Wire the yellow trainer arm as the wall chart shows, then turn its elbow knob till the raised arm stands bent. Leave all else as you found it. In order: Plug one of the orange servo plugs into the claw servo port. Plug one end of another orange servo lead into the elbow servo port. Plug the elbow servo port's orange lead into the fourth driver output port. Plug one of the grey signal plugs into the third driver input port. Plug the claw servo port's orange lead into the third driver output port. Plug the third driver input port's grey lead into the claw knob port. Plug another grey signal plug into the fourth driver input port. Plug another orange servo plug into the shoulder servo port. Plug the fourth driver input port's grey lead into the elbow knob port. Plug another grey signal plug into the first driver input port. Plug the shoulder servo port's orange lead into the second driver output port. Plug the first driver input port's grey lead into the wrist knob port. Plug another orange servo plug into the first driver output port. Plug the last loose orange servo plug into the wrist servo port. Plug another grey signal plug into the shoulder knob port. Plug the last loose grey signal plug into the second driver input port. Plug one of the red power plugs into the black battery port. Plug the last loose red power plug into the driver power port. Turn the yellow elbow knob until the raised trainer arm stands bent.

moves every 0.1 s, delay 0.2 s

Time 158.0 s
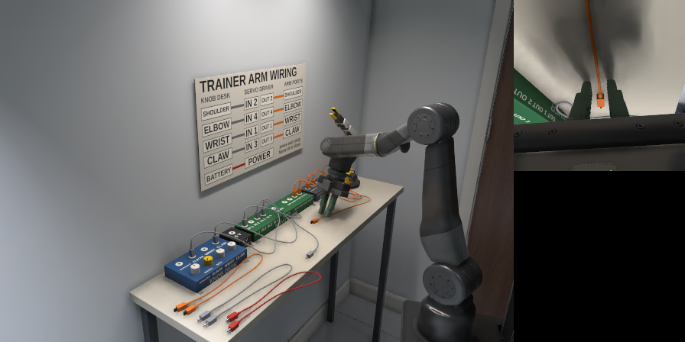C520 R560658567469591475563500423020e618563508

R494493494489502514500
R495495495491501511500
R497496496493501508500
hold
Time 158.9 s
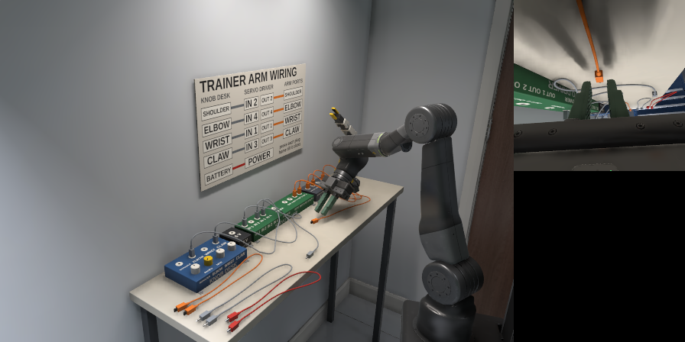C520 R556655564444571457561500421020e620564514

R492509493
R491510493500500500500
R493508494
R496506495
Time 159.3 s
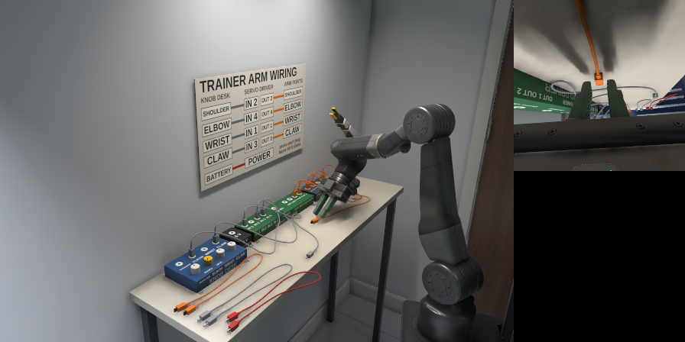C520 R554657562444571456562500421020e618565515

hold
hold
R500499499500500500480
hold
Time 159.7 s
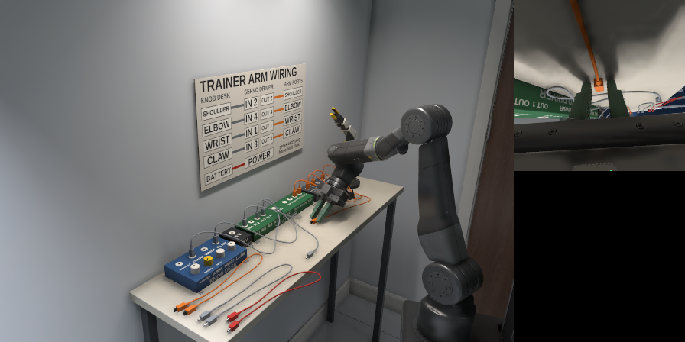C520 R552660560444571457561500421020e617565515

hold
hold
hold
hold
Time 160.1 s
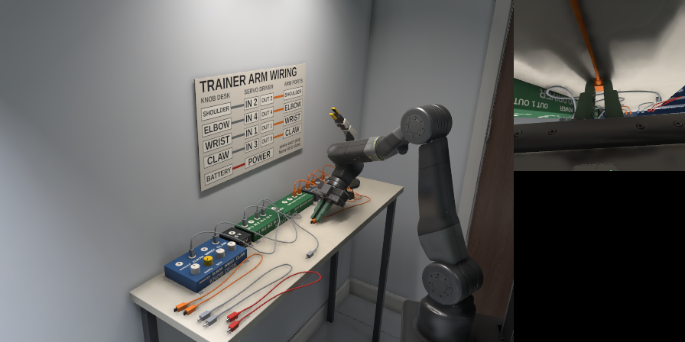C520 R552660560444571457561500421011e617565515

R500494500501499500500
R500488500503498500500
R500484500507495500500
R499483501510492500500
R498485501513490500500
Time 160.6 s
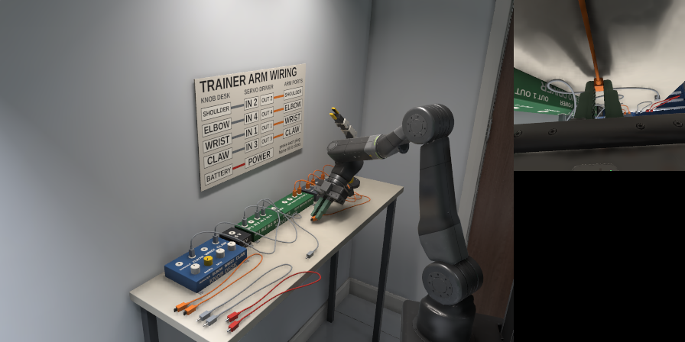C520 R552657560445572458563502423011e618565514

R498488502515489500500
R499489502516488500500
R499489502515488500500
R498489502515488500500
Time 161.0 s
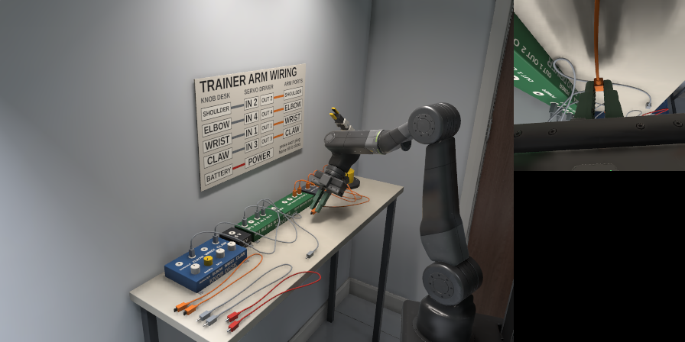C520 R551651561451580465574517435011e619563508

R498489502515488500500
R498490502515488500500
R499489502516488500500
R499489502516488500500
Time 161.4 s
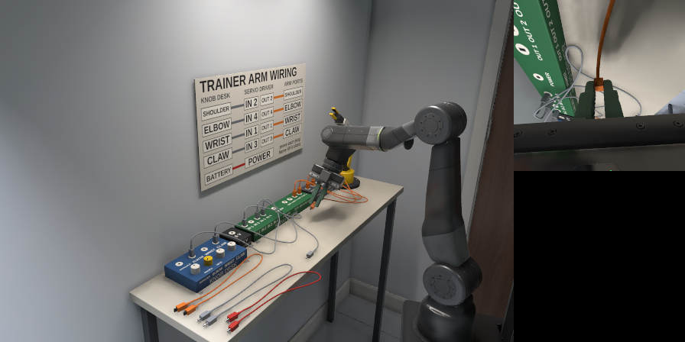C520 R550647562456586474584528453011e621562503

R499489502515489500500
R498489503515489500500
R498489503515488500500
R498489502515488500500
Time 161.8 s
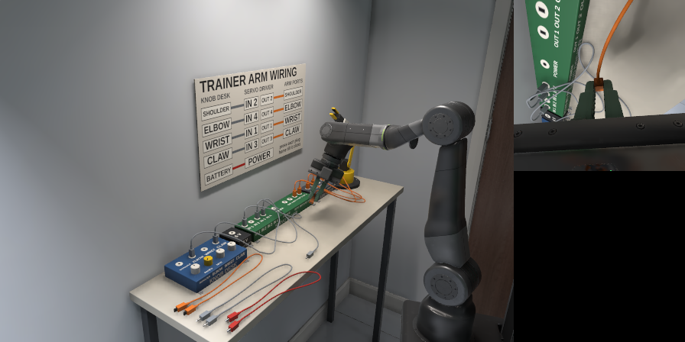C520 R549642564460591487590536476011e624560498

R498489502515488500500
R499491504515488500500
R499493506515488501500
R499496508515488501500
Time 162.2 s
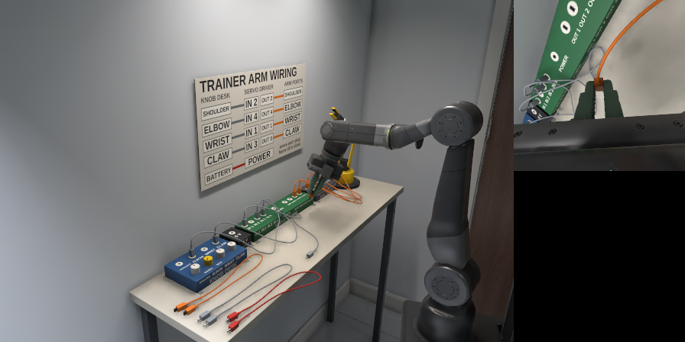C520 R548638565461592501592539502011e627560494

R500498510516489500500
R500499511516489500500
R500500510515488500500
R499501510515488500500
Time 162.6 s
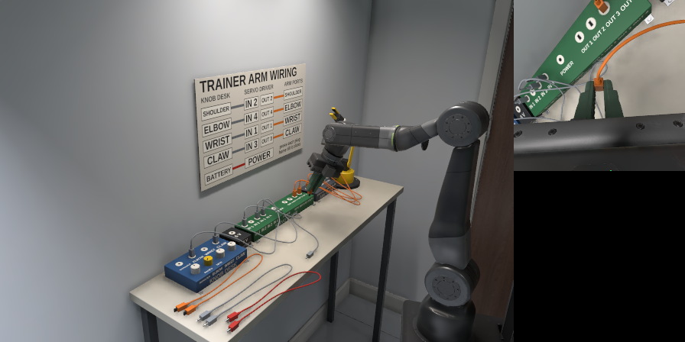C520 R548636569459590517589535530011e630559491

R498502510516489500500
R497502510516489500500
R496503509515488500500
R496504509515488500500
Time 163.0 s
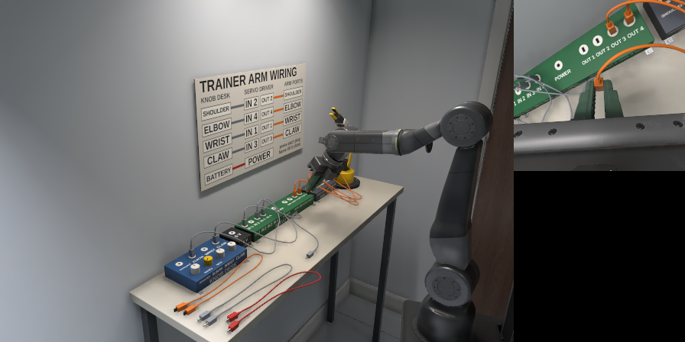C520 R547637574455584529581525553011e631559490

R496504510515488500500
R496503510515489500500
R495505510514489501500
R490509512511491501500
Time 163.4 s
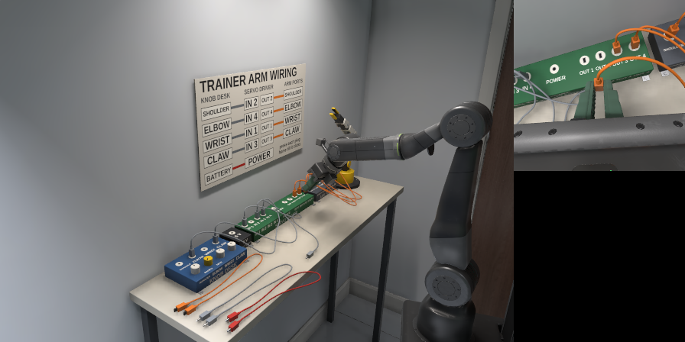C520 R545638579449577539570511571011e631559490

R485514515508495500500
R479516517504498500500
R478514516
R483510513
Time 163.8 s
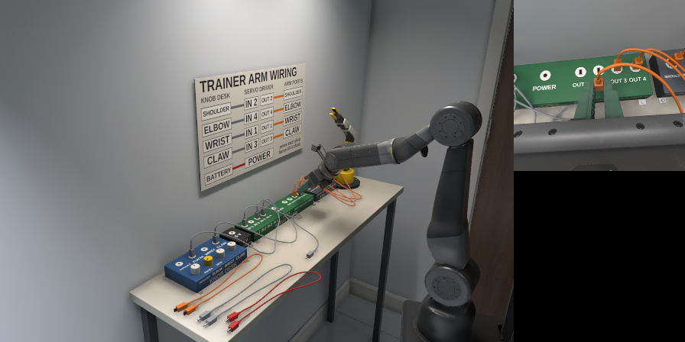C520 R541642584444570543562501579011e626560494

R489504508
R495501503
hold
hold
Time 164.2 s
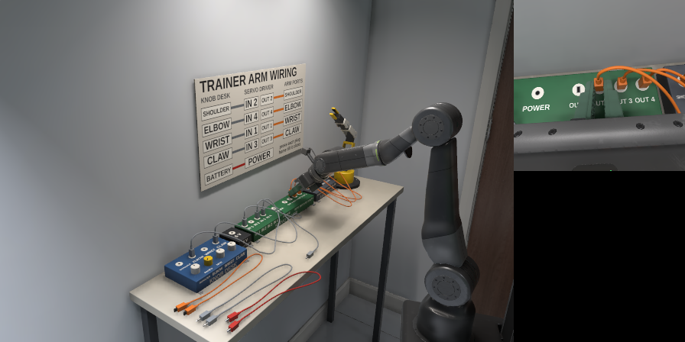C520 R533647589444570544561500579011e618562501

R500499500
hold
R500501500
R500502500501499499500
R499503500
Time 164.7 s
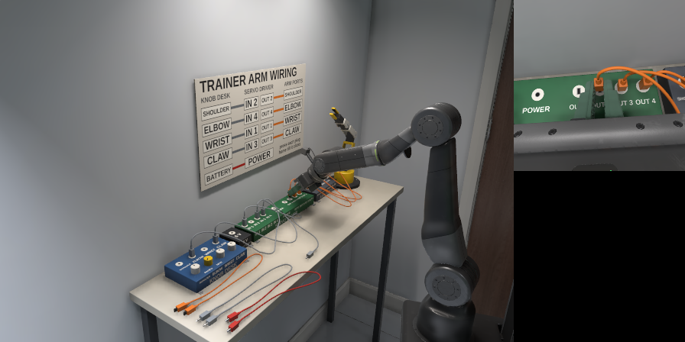C520 R533647590443570544561500579011e618562501

R500504499500500500500
R501505499
R501507499
R500508500
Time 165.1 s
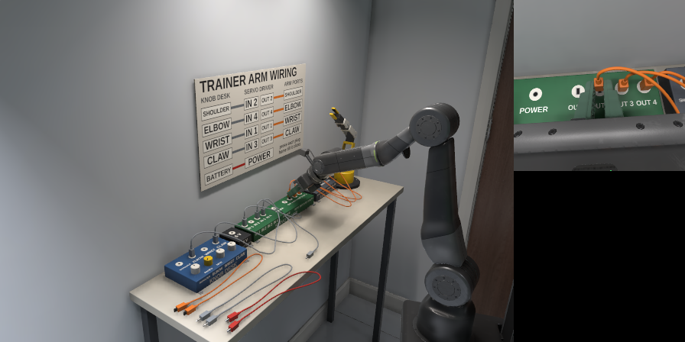C520 R532648590444570544561499580011e617562502

R500509500
R500508500
hold
R500501500
